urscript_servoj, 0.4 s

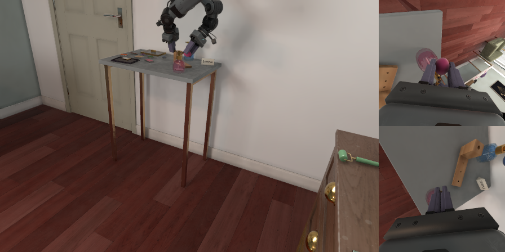R joints 60 22 -117 115 -27 -50 -156, 267 38 926, 24 40 -89, 73 53 44, 6. L joints 71 -10 -121 52 -69 36 -86, 336 -44 922, -60 -8 -79, -67 -49 56, 32. Torso joints 600. Base. Camera -155 -1472 1245, 31 83 -46, 95 -32 6
servoj([1.0433, 0.3903, -2.0449, 2.0042, -0.4699, -0.8750, -2.7292]) # right
rq_move(240) # right
servoj([1.2311, -0.1667, -2.1067, 0.9105, -1.2005, 0.6339, -1.4971]) # left
rq_move(169) # left
set_torso([0.600])
set_base([0.000, 0.000, 0.0000])

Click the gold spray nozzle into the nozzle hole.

servoj([1.0616, 0.4116, -2.0591, 2.0057, -0.4493, -0.8412, -2.7642]) # right
rq_move(254) # right
servoj([1.2278, -0.1057, -2.0671, 0.9824, -1.1915, 0.5853, -1.4592]) # left
rq_move(194) # left
set_base([0.000, 0.000, 0.0002])
